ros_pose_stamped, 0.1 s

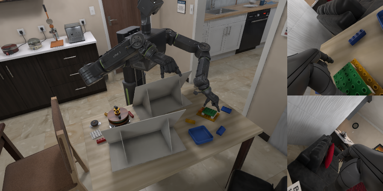R 432 -370 451, 34 0 -94, 94 0 34, 55, tips 12 -7 104, 12 85 105, 5 36 62, -9 34 55, -18 33 50. L 555 -24 63, 3 3 -100, -99 12 -2, 61, tips 13 11 103, 12 -89 104, 6 -37 62, -8 -34 56, -18 -33 50. Base. Camera 742 -967 817, -51 64 -57, 81 57 -8
right_pose: {position: {x: 0.4319, y: -0.3701, z: 0.4509}, orientation: {x: 0.698, y: 0.696, z: 0.122, w: 0.120}}
right_gripper: {position: 0.0553}
right_thumb: {thumb_x: 0.0122, thumb_y: -0.0070, thumb_z: 0.1043}
right_index: {index_x: 0.0124, index_y: 0.0854, index_z: 0.1050}
right_middle: {middle_x: 0.0052, middle_y: 0.0364, middle_z: 0.0621}
right_ring: {ring_x: -0.0086, ring_y: 0.0340, ring_z: 0.0552}
right_little: {little_x: -0.0183, little_y: 0.0328, little_z: 0.0499}
left_pose: {position: {x: 0.5550, y: -0.0235, z: 0.0635}, orientation: {x: -0.665, y: 0.747, z: 0.003, w: 0.022}}
left_gripper: {position: 0.0610}
left_thumb: {thumb_x: 0.0125, thumb_y: 0.0107, thumb_z: 0.1031}
left_index: {index_x: 0.0125, index_y: -0.0888, index_z: 0.1038}
left_middle: {middle_x: 0.0056, middle_y: -0.0370, middle_z: 0.0621}
left_ring: {ring_x: -0.0082, ring_y: -0.0338, ring_z: 0.0556}
left_little: {little_x: -0.0179, little_y: -0.0331, little_z: 0.0498}
base: {forward: 0.0000, left: 0.0000, turn_left: 0.000}

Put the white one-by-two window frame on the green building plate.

right_pose: {position: {x: 0.4319, y: -0.3700, z: 0.4509}, orientation: {x: 0.698, y: 0.696, z: 0.122, w: 0.120}}
right_gripper: {position: 0.0551}
right_thumb: {thumb_x: 0.0123, thumb_y: -0.0071, thumb_z: 0.1044}
right_index: {index_x: 0.0124, index_y: 0.0855, index_z: 0.1052}
right_middle: {middle_x: 0.0052, middle_y: 0.0364, middle_z: 0.0622}
right_ring: {ring_x: -0.0086, ring_y: 0.0341, ring_z: 0.0552}
right_little: {little_x: -0.0182, little_y: 0.0328, little_z: 0.0491}
left_pose: {position: {x: 0.5466, y: 0.0061, z: 0.0797}, orientation: {x: -0.652, y: 0.758, z: -0.008, w: 0.007}}
left_gripper: {position: 0.0469}
left_thumb: {thumb_x: 0.0125, thumb_y: -0.0023, thumb_z: 0.1041}
left_index: {index_x: 0.0125, index_y: -0.0808, index_z: 0.1049}
left_middle: {middle_x: 0.0056, middle_y: -0.0370, middle_z: 0.0622}
left_ring: {ring_x: -0.0082, ring_y: -0.0338, ring_z: 0.0557}
left_little: {little_x: -0.0178, little_y: -0.0331, little_z: 0.0499}
base: {forward: -0.0001, left: 0.0000, turn_left: 0.001}
